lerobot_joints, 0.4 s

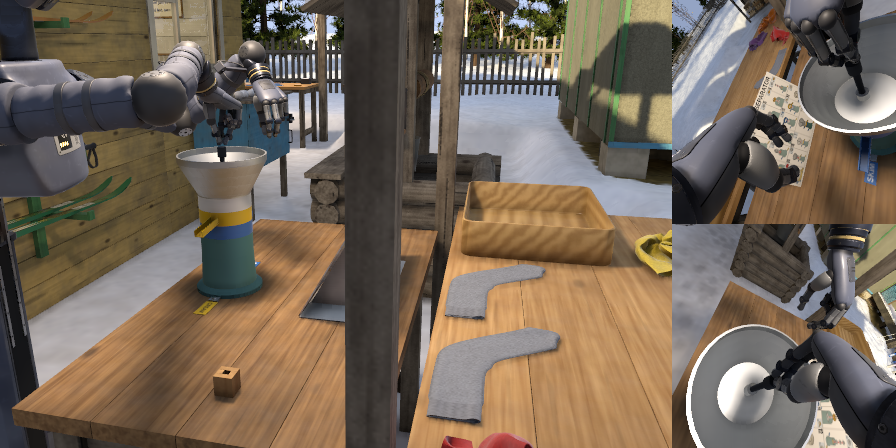R joints 95 9 -79 103 74 -71 40, 434 144 387, 0 1 -100, 54 84 1, 0, tips 15 41 124, 23 50 125, 6 51 125, -10 40 66, -21 39 59. L joints 59 50 -27 95 88 -95 -30, 540 281 386, 5 3 -100, -45 89 0, 34, tips 15 -22 124, 23 -72 126, 6 -71 125, -10 -40 66, -21 -40 59. Torso joints 729. Base. Camera 669 -1314 614, 3 96 -29, 100 -3 -1
{"right_j1.pos": 94.9, "right_j2.pos": 9.2, "right_j3.pos": -78.6, "right_j4.pos": 103.2, "right_j5.pos": 74.2, "right_j6.pos": -71.0, "right_j7.pos": 40.0, "right_grip.pos": 0, "right_thumb_x.pos": 14.9, "right_thumb_y.pos": 41.4, "right_thumb_z.pos": 124.0, "right_index_x.pos": 23.4, "right_index_y.pos": 50.2, "right_index_z.pos": 125.2, "right_middle_x.pos": 5.9, "right_middle_y.pos": 51.0, "right_middle_z.pos": 125.1, "right_ring_x.pos": -9.7, "right_ring_y.pos": 40.3, "right_ring_z.pos": 65.7, "right_little_x.pos": -21.5, "right_little_y.pos": 39.0, "right_little_z.pos": 59.3, "left_j1.pos": 59.5, "left_j2.pos": 50.1, "left_j3.pos": -26.7, "left_j4.pos": 95.3, "left_j5.pos": 88.4, "left_j6.pos": -95.4, "left_j7.pos": -29.8, "left_grip.pos": 36, "left_thumb_x.pos": 14.9, "left_thumb_y.pos": -22.2, "left_thumb_z.pos": 124.4, "left_index_x.pos": 23.3, "left_index_y.pos": -71.5, "left_index_z.pos": 125.5, "left_middle_x.pos": 6.2, "left_middle_y.pos": -71.3, "left_middle_z.pos": 124.9, "left_ring_x.pos": -10.1, "left_ring_y.pos": -40.0, "left_ring_z.pos": 65.8, "left_little_x.pos": -21.3, "left_little_y.pos": -39.5, "left_little_z.pos": 59.1, "t1.pos": 729.3, "forward.pos": 0.0, "left.pos": 0.0, "turn_left.pos": 0.0}

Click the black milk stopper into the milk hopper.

{"right_j1.pos": 94.3, "right_j2.pos": 9.2, "right_j3.pos": -79.0, "right_j4.pos": 103.4, "right_j5.pos": 73.6, "right_j6.pos": -70.7, "right_j7.pos": 40.1, "right_grip.pos": 0, "right_thumb_x.pos": 15.0, "right_thumb_y.pos": 44.2, "right_thumb_z.pos": 123.5, "right_index_x.pos": 23.4, "right_index_y.pos": 47.2, "right_index_z.pos": 124.2, "right_middle_x.pos": 6.0, "right_middle_y.pos": 49.1, "right_middle_z.pos": 124.6, "right_ring_x.pos": -9.6, "right_ring_y.pos": 40.2, "right_ring_z.pos": 60.5, "right_little_x.pos": -20.4, "right_little_y.pos": 39.3, "right_little_z.pos": 55.0, "left_j1.pos": 59.5, "left_j2.pos": 50.1, "left_j3.pos": -26.7, "left_j4.pos": 95.3, "left_j5.pos": 88.4, "left_j6.pos": -95.4, "left_j7.pos": -29.8, "left_grip.pos": 36, "left_thumb_x.pos": 14.8, "left_thumb_y.pos": -22.3, "left_thumb_z.pos": 124.4, "left_index_x.pos": 23.3, "left_index_y.pos": -71.6, "left_index_z.pos": 125.5, "left_middle_x.pos": 6.2, "left_middle_y.pos": -71.4, "left_middle_z.pos": 124.9, "left_ring_x.pos": -10.2, "left_ring_y.pos": -40.2, "left_ring_z.pos": 65.4, "left_little_x.pos": -21.0, "left_little_y.pos": -39.6, "left_little_z.pos": 59.1, "t1.pos": 729.3, "forward.pos": 0.0, "left.pos": 0.0, "turn_left.pos": 0.0}
